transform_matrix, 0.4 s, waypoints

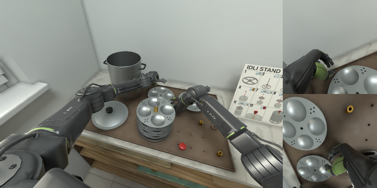R 628 57 911, 54 71 -46, -28 -36 -89, 19, tips 15 30 124, 23 63 125, 6 64 125, -10 40 66, -22 39 59. L 762 205 927, 45 -14 -88, -89 -20 -42, 12, tips 15 -34 124, 24 -60 125, 6 -60 125, -10 -40 66, -22 -39 59. Base. Camera 102 34 1441, 67 29 -68, 40 -92 0
right matrix: 0.795 -0.281 0.539 0.628 -0.607 -0.360 0.708 0.057 -0.005 -0.890 -0.457 0.911; gripper: 0.019; thumb: 0.015 0.030 0.124; index: 0.023 0.063 0.125; middle: 0.006 0.064 0.125; ring: -0.010 0.040 0.066; little: -0.022 0.039 0.059
left matrix: 0.114 -0.887 0.448 0.762 -0.970 -0.197 -0.143 0.205 0.216 -0.419 -0.882 0.927; gripper: 0.012; thumb: 0.015 -0.034 0.124; index: 0.024 -0.060 0.125; middle: 0.006 -0.060 0.125; ring: -0.010 -0.040 0.066; little: -0.022 -0.039 0.059
base: 0.000 0.000 0.000

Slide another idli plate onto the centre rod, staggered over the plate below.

right matrix: 0.795 -0.280 0.538 0.628 -0.607 -0.361 0.708 0.057 -0.004 -0.890 -0.457 0.912; thumb: 0.015 0.029 0.124; index: 0.023 0.064 0.125; middle: 0.006 0.064 0.126; little: -0.021 0.039 0.060
left matrix: 0.110 -0.890 0.443 0.762 -0.970 -0.192 -0.145 0.204 0.215 -0.414 -0.885 0.918; thumb: 0.015 -0.032 0.125; ring: -0.010 -0.040 0.065; little: -0.021 -0.040 0.059
base: 0.000 -0.001 0.000
